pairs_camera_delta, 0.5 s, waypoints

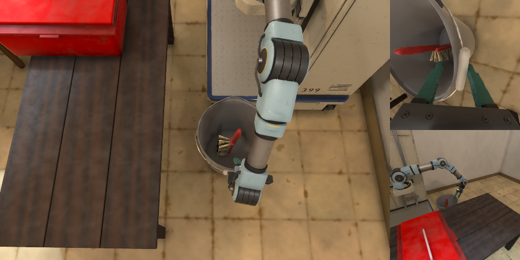R 146 137 1096, 1 -14 99, -1 99 14, 48. Camera 1325, -1 -34 -94

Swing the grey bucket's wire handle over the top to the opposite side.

position x=+0 y=-21 z=-45 rotation rx=+0.1 ry=+0.0 rz=+0.0 grip=-1
